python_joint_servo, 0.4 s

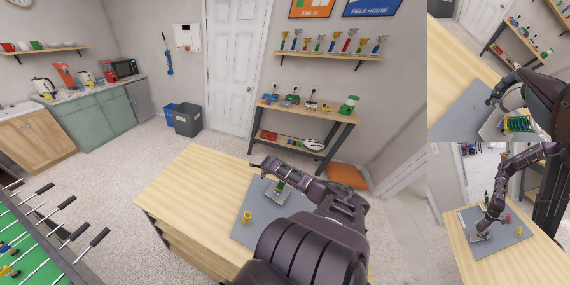R joints -26 61 14 83 28 -56 73, 311 -608 122, 0 0 -100, 35 -94 0, 4, tips 12 30 104, 20 47 105, 5 47 105, -8 35 47, -18 35 43. Torso joints 893. Base. Head -42 38. Camera 114 -62 751, 58 -52 -62, -67 -74 0
arm.servo_j([-0.460, 1.068, 0.245, 1.449, 0.493, -0.984, 1.267])
arm.gripper.move(0.004)
arm.move_thumb(0.012, 0.030, 0.104)
arm.move_index(0.020, 0.047, 0.105)
arm.move_middle(0.005, 0.047, 0.105)
arm.move_ring(-0.008, 0.035, 0.047)
arm.move_little(-0.018, 0.035, 0.043)
torso.move(0.893)
base.move(0.000, 0.000, 0.000)
head.move(-0.732, 0.667)

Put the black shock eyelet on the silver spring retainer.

arm.servo_j([-0.739, 1.092, 0.532, 1.593, 0.581, -0.981, 1.163])
arm.gripper.move(0.000)
arm.move_thumb(0.014, 0.040, 0.100)
arm.move_index(0.019, 0.042, 0.103)
arm.move_middle(0.005, 0.042, 0.103)
arm.move_ring(-0.008, 0.035, 0.048)
